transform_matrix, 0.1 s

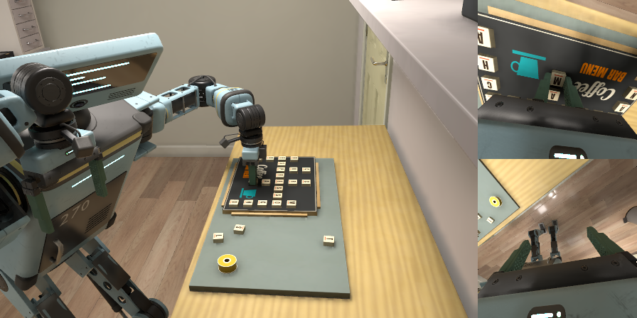R 367 -227 1136, 0 0 -100, 0 -100 0, 110. L 362 429 851, -2 0 -100, -35 94 0, 26. Base. Camera 929 -628 1505, -45 78 -44, 88 47 -7
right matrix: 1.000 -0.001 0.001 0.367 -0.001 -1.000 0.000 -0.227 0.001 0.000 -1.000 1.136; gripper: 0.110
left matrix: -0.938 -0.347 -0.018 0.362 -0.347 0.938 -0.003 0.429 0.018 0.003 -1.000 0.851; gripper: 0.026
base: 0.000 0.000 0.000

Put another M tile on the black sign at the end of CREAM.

right matrix: 1.000 0.000 0.001 0.367 0.000 -1.000 0.000 -0.227 0.001 0.000 -1.000 1.136
left matrix: -0.938 -0.347 -0.017 0.362 -0.347 0.938 -0.003 0.429 0.017 0.003 -1.000 0.846; gripper: 0.041
